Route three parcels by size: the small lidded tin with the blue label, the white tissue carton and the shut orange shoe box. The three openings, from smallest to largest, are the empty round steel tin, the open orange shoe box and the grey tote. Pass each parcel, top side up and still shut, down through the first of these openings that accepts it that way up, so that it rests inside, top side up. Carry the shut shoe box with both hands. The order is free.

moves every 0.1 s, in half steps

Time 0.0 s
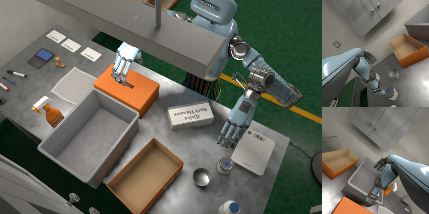C558 R468696418500600500446500416108t516523626i525655627m507655627r489656622l472656603e453689506 L567719360500600500554500584108t516477626i525345627m507345627r489344622l472344603e643722403

hold
hold
Lr499512503l500503502
Lr499548501l502530515
Li501500500r501578477l507571508
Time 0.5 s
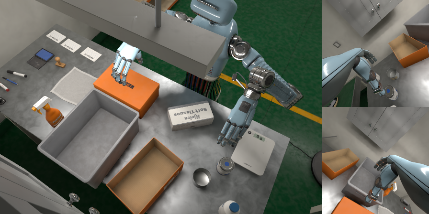C558 R468696419500600500446500416108t516523626i525655627m507655627r489656622l472656603e453689506 L567719360500600500554500584108t516477626i525345627m507345627r487380625l473366615e643722403

Lr502572450l509585471
Lr502539453l504556447
Lr501511474l502519460
Ll500501482
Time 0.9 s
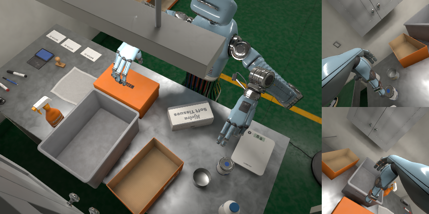C558 R468696419500600500446500416108t516523626i525655627m507655627r489656622l472656603e453689506 L567719360500600500554500584108t516477627i526345627m507345627r490436573l479439569e643722403

Lt500501499r501501498l501500494
Lt500500499
Lt500499500i500501500m500501500r500500499l501500497
L506524493498500501500t500495500i500505500m500505500
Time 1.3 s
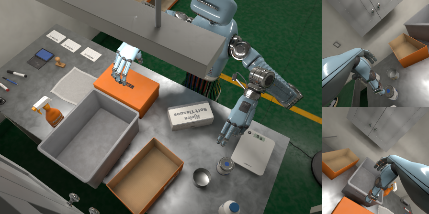C558 R468696419500600500446500416108t516523626i525655627m507655627r489656622l472656603e453689506 L567719360500600500554500584108t516475626i526345627m507345627r491437572l479439564e643722403

L515562479493500504500t500495500l501500499
L524584469488500507500t500495500i500505500m500505500
L524590469488500507500t500498501i500501500m500501500
L523590471488500507500t500492501i500506502m500506501r500500498l501500498
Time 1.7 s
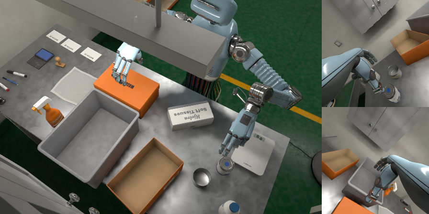C558 R468696418500600500446500416108t516523626i525655627m507655627r489656622l472656603e453689506 L571738352495600492554510584103t516470627i526351628m506351627r491437571l479439563e652736410

L521590470488500507500t500499501i500502500m500503500r500500501l501500500
L521590470488500507500t500495501i500503500m500504500r500500499l501500499
L521588470488498507500t500502501i500499499m500499500r500500501l501500501
L520584476491498504500
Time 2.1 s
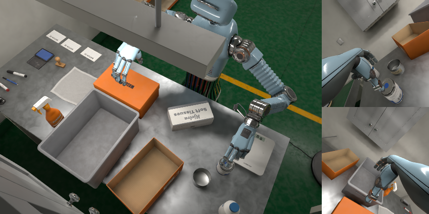C558 R468696418500600500446500416108t516523626i525655627m507655627r489656622l472656603e453689506 L575755346489598484553519583096t516467629i526354628m506355627r491437571l480439562e657753420

L515580479
L509558486
L503526495
L500504500500500500500
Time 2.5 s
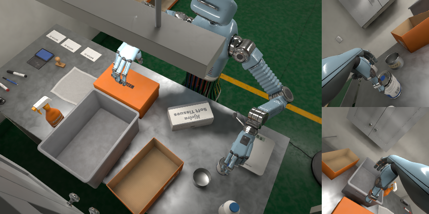C558 R468696418500600500446500416108t516523626i525655627m507655627r489656622l472656603e453689506 L577768343489598482553521582099t516469628i526354628m506353628r491437572l480439563e657759425

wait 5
L500498500
hold
hold
L501502502
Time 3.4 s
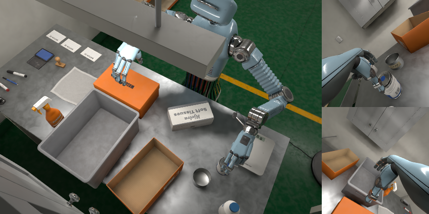C558 R468696418500600500446500416108t516523626i525655627m507655627r489656622l472656603e453689506 L577768343489598482553521582099t516469628i526354628m506353628r491437572l480439563e657759425

L501522502
L502542500
L502548500
L502544500
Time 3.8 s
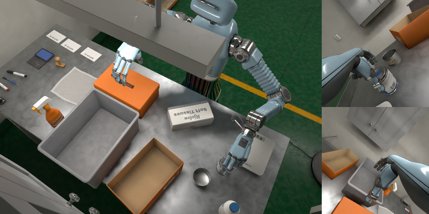C558 R468696418500600500446500416108t516523626i525655627m507655627r489656622l472656603e453689506 L577776343489598482553521582099t516469628i526354628m506353628r491437572l480439563e657763428

L500538502
L500530500
L500516500
hold
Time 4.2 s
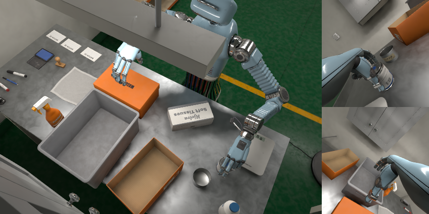C558 R468696418500600500446500416108t516523626i525655627m507655627r489656622l472656603e453689506 L577782343489598482553521582099t516469628i526354628m506353628r491437572l480439563e656766430

hold
Lt500499500i500506500m500505500
Lt500487499i500512500m500511500
Li500512500m500511500
Li500512500m500511500
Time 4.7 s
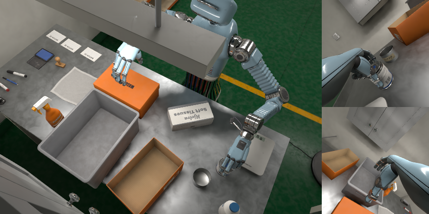C558 R468696418500600500446500416108t516523626i525655627m507655627r489656622l472656603e453689506 L577781343489598482553521582077t516458628i526365627m506364628r491437572l480439563e656766430

Lt500504499i500503500m500503500
Lt500501500i500505500m500504499r500500498l500500498
Lt500495501i499507500m500506499r500501496l501500496
Lt500489502i499509501m500508500
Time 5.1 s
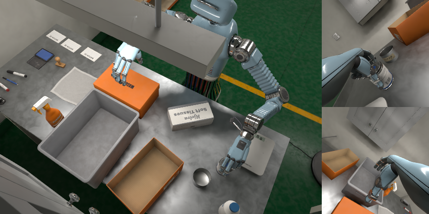C558 R468696418500600500446500416108t516523626i525655627m507655627r489656622l472656603e453689506 L577781343489598482553521582075t516460628i526368627m506368627r491438569l480439560e656766430

Lr500500496l501500496
Lt500488501i499510500m500509500r499500496l501500497
Lr499500496l501500497
Lr499500496l500500497
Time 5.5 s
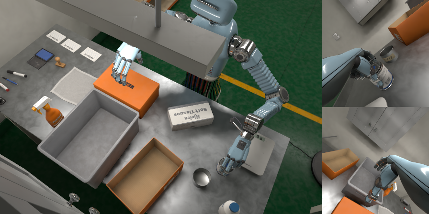C558 R468696418500600500446500416108t516523626i525655627m507655627r489656622l472656603e453689506 L577781343489598482553521582072t516457628i526369627m506368627r491438564l479439556e656766430

Lt501490500r500500496l500500497
L500494500
L500466500r500499497l500499497
L500434500
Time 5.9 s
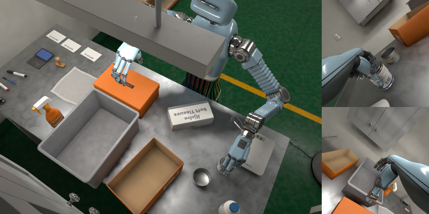C558 R468696418500600500446500416108t516523626i525655627m507655627r489656622l472656603e453689506 L577777343489598482553521582073t516458628i526369627m506368627r491438560l478438553e657765429

L498420500
L491422496t500490501r499498499l501499498
L465442484502500500500
L435466470
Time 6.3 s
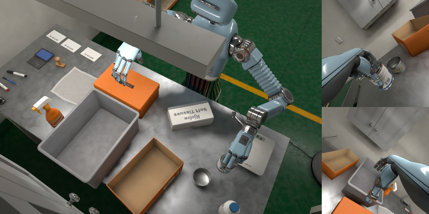C558 R468696418500600500446500416108t516523626i525655627m507655627r489656622l472656603e453689506 L574763341489598483553520582072t516457628i526369627m506368627r490437558l478437551e655757421

L418484464r499498499
L414494463
R501498502 L413500461
L416504464
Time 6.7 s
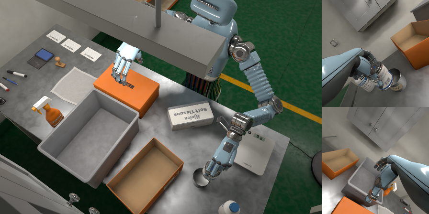C558 R468696419500600500446500416108t516523626i525655627m507655627r489656622l472656603e453689506 L555761333489598484553519583072t516457628i526369627m506368627r490435558l478437551e638756409

L440518476
L470530489
L491522496
L498508500
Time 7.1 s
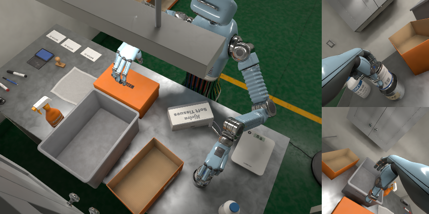C558 R468696418500600500446500416108t516523626i525655627m507655627r489656622l472656603e453689506 L547765329489598483553520583072t516457628i526369627m506368627r490435557l478437551e630758406

hold
L500500502
hold
L501504502
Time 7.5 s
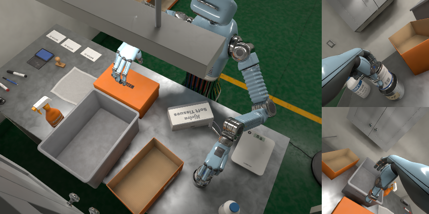C558 R468696418500600500446500416108t516523626i525655627m507655627r489656622l472656603e453689506 L547766329489598483553520582072t516457628i526369627m506368627r490435557l478437551e630759406

L501508502
L500512502
L500514502
L500514502
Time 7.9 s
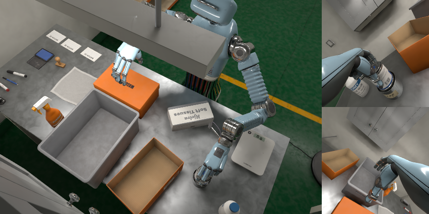C558 R468696419500600500446500416108t516523626i525655627m507655627r489656622l472656603e453689506 L547769330489598483553520582072t516457628i526369627m506368627r490435557l478437551e630760407

L500512500
L502508500
hold
hold
hold
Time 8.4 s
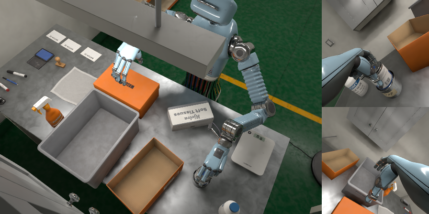C558 R468696419500600500446500416108t516523626i525655627m507655627r489656622l472656603e453689506 L547770330489598483553520582072t516457628i526369627m506368627r490435557l478437551e630761408

L501510502
L501522504
L501526506
L501522504
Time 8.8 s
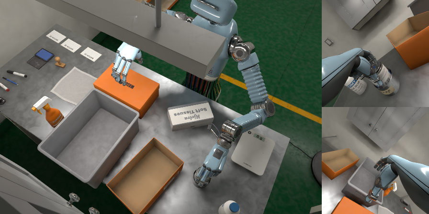C558 R468696419500600500446500416108t516523626i525655627m507655627r489656622l472656603e453689506 L547773330489598483553520582072t516457628i526369627m506368627r490435557l478437551e631763409

L501522502
L502522500
L500520500
L500518502
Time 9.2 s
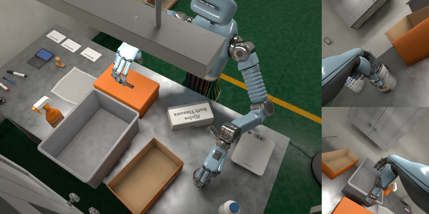C558 R468696419500600500446500416108t516523626i525655627m507655627r489656622l472656603e453689506 L547778330489598483553520582072t516457628i526369627m506368627r490435557l478437551e631765411

hold
L502506500
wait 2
L500502500t500493501i499508501m500507500
Lt500498500i500503500m500502500l500501500
Lt500501500i500499500m500499500l500500501
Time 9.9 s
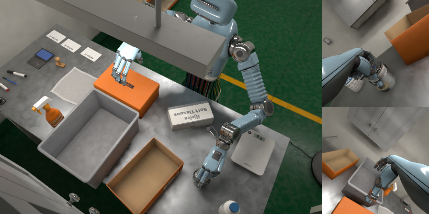C558 R468696419500600500446500416108t516523626i525655627m507655627r489656622l472656603e453689506 L547780330489598483553521582073t516458628i526369627m506367628r490435557l478437551e631766411

Lt500503500i500497500m500497500l500499500
Lt500504500i500495500m500495500l501500500
Lt500509501i500486500m500488500r501503504l502502504
Lt500509500i500489500m501490500r500501504l502503507
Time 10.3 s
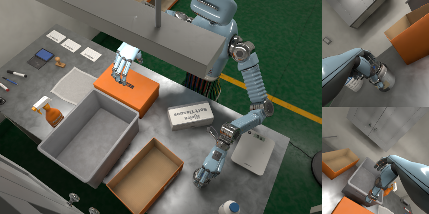C558 R468696419500600500446500416108t516523626i525655627m507655627r489656622l472656603e453689506 L547781330489598483553520583086t516463629i526361628m506360628r490436559l478438552e631766411

Lt500505499i500494500m501495500r500501509l501501504
Lt500500498r500500506l502502505
Li500501500r500500503l502501504
Lr500500503
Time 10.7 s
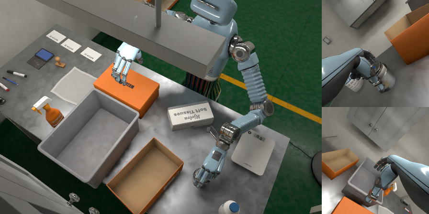C558 R468696419500600500446500416108t516523626i525655627m507655627r489656622l472656603e453689506 L547780330489598483553520582097t516468627i526355627m507355628r491437567l479440559e631766411

Lr500500503l501500502
Ll500499502
Lr500500503
R501490502e499500494 L500488500e495498505
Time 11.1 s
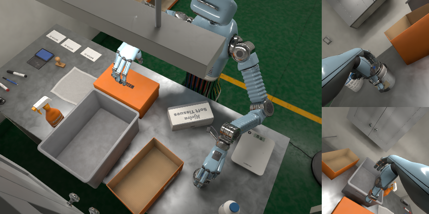C558 R468696419500600500446500416108t516523626i525655627m507655627r489656622l472656603e453689506 L547780330489598483553520582095t516467627i526355627m507355628r491437570l479440562e631766411

R501474502e501492488 L500472500e492486506
R501458502e503482486 L501458502e494470507
R501450502e506474485 L501450502498500500500e495462505
R501448502e507470487 L500450500e495460505
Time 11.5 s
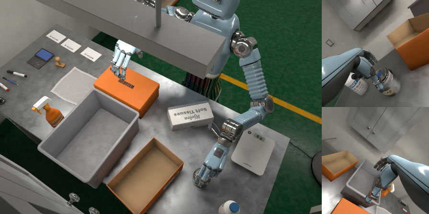C558 R468686419500600500446500416108t516523626i525655627m507655627r489656622l472656603e454685503 L547770330489598482553521582095t516467627i526355627m507355628r491437572l479439562e630760412

R500458500e506472493 L500456500e495462505
R500464500e503472495 L500462502e495464505
R500464500e503474497 L500464502e496464507
R500460500e505470495 L500462500e495462505
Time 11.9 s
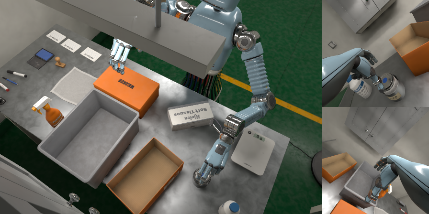C558 R468677419500600500446500416108t516523626i525655627m507655627r489656622l472656603e455679501 L547761331489598482553521582095t516467627i526355627m507355628r491437572l479439562e628751414

R500462500e503472495 L500462500e495464505
R498464500e504476493 L500464500e495464505
R498470500e502480492 L500470500e494466507
R500482498e501488494 L500482500e494474509
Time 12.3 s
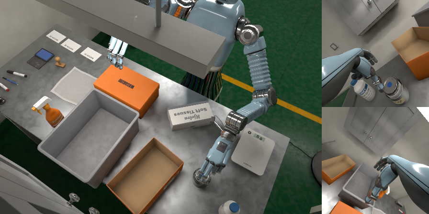C558 R468671419500600500446500416108t516523626i525655627m507655627r489656622l472656603e456673500 L547755330489598482553521582095t516467627i526355627m507355628r491437572l479439562e627743415

Re499500494 L500496500502500500500e496490507
R500500500
L500500500500500500500
hold
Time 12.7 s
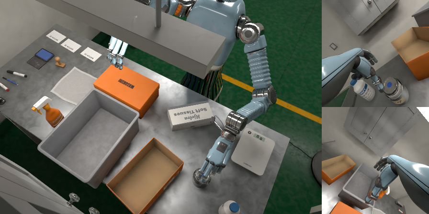C558 R468670418500600500446500416108t516523626i525655627m507655627r489656622l472656603e456673499 L547755330489598483553520582095t516467627i526355627m507355628r491437572l479439562e627742416

hold
Lt502499500i500498500
Lt526486501i500487496m500492500r500500504l501500501
Lt553455488i501467488m499466496r498488535l501498516
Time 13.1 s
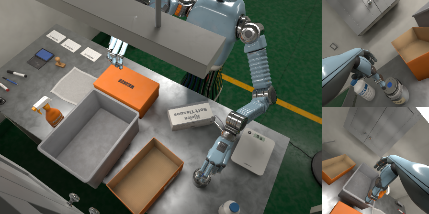C558 R468670418500600500446500416108t516523626i525655627m507655627r489656622l472656603e456673499 L547754330489598483553520582095t534458628i526346625m507348628r491438576l480440564e627742416

Lt556430464i503450468m498446483r492434559l493473544
Lt525420442i502462471m498445468r491371521l480419540
Lt494440448i502479476m498469476r492376476l473394497
Lt480467471i501492488m499487485r497435464l483420468
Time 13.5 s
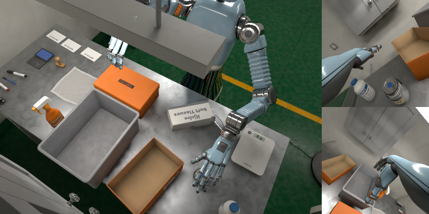C558 R468670419500600500446500416108t516523626i525655627m507655627r489656622l472656603e456673499 L547754330489598483553521582060t572369567i529299592m505287599r481305603l456343598e627742416

Lt485487490m500494491r500484483l495470475
Lt488493496i500498497r500493490l501492489
Rt502501501i500502499 Lt493496498l501496495
Rt525516502i501512494m500508499r500503499 Lt497499499m500499499l501496495
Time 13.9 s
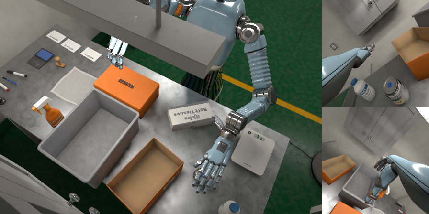C558 R468670419500600500446500416108t518524627i525657627m507656627r489656622l472656603e456673499 L547754330489598483553521582054t558360561i529296587m505282592r481294589l456325578e627742416

Rt555549490i502528485m499530493r498516495l498503497 Lt501500500
Rt559577464i503535475m499544483r496530487l493508492 Lt499500500l500500499
Rt526588442i502528475m498547470r494538475l487515482
Rt485570445i501514485m499527477r494530473l487516479 Lt497499499
